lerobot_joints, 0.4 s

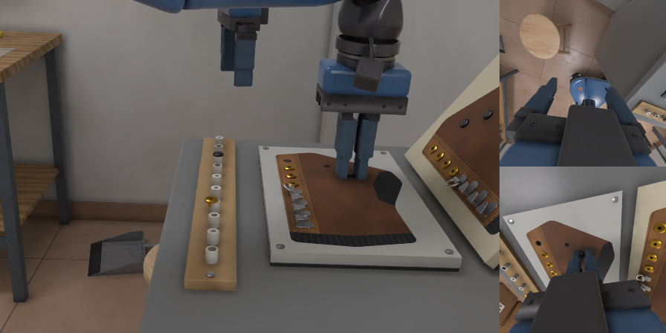R joints -9 36 55 0 -91 -68, 634 -128 12, 0 0 -100, 98 -22 0, 11. L joints -1 22 84 0 -106 1, 567 203 49, 0 0 -100, 0 -100 0, 94. Torso joints 842. Base. Camera 350 -703 266, 25 89 -38, 97 -24 5
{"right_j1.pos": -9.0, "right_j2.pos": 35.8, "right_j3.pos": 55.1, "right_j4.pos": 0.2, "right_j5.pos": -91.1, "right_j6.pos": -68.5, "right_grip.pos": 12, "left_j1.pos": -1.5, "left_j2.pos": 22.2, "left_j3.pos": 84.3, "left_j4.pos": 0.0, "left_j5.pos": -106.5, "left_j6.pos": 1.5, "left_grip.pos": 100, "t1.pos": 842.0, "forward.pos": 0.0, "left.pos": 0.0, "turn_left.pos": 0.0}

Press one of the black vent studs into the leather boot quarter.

{"right_j1.pos": -9.0, "right_j2.pos": 36.0, "right_j3.pos": 55.3, "right_j4.pos": 0.2, "right_j5.pos": -91.3, "right_j6.pos": -68.5, "right_grip.pos": 28, "left_j1.pos": -1.5, "left_j2.pos": 22.1, "left_j3.pos": 84.3, "left_j4.pos": 0.0, "left_j5.pos": -106.4, "left_j6.pos": 1.5, "left_grip.pos": 100, "t1.pos": 842.3, "forward.pos": 0.0, "left.pos": 0.0, "turn_left.pos": 0.0}
